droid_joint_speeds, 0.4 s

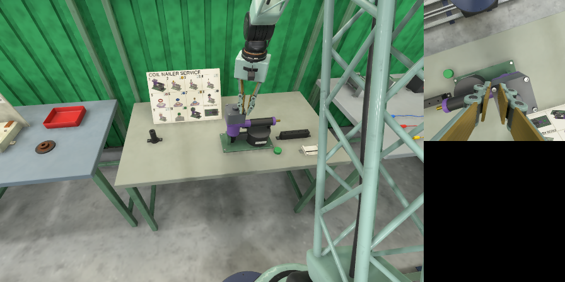R joints 4 32 109 0 39 23, 744 -44 262, 0 0 -100, 44 90 0, 18. Torso joints 146. Camera 59 200 815, 67 -9 -73, -13 -99 0

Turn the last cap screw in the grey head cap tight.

[0.00, 0.00, 0.01, 0.00, -0.01, -1.55, 0.90, 0.000]
